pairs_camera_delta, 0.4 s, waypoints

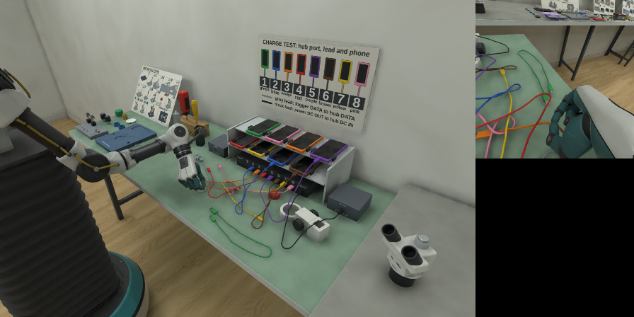R -125 109 1058, 48 76 45, -3 52 -85, 0, tips 18 38 107, 19 51 108, 7 44 66, -10 40 59, -21 40 54. Base. Camera 1442, -4 -85 -52

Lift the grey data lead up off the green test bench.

position x=-6 y=-47 z=-27 rotation rx=-0.4 ry=-9.7 rz=-7.7 thumb thumb_x=+0 thumb_y=+6 thumb_z=-3 index index_x=+1 index_y=-6 index_z=-4 middle middle_x=+0 middle_y=+1 middle_z=-3 ring ring_x=-1 ring_y=+2 ring_z=-2 little little_x=+0 little_y=+1 little_z=-2 | base forward=+0 left=+0 turn_left=+0.0
